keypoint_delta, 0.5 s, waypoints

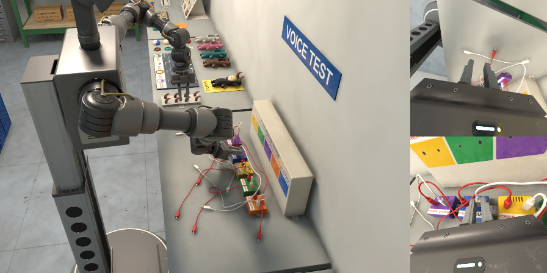R 147 1025 1246, 80 48 36, 41 0 -91, 12. L -98 933 1538, 5 94 -34, 97 3 24, 24. Base. Camera 1086, 0 60 80, 100 0 0

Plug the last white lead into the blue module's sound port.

R500522500504502489495502511 L501500500500501500500501500 B500500500
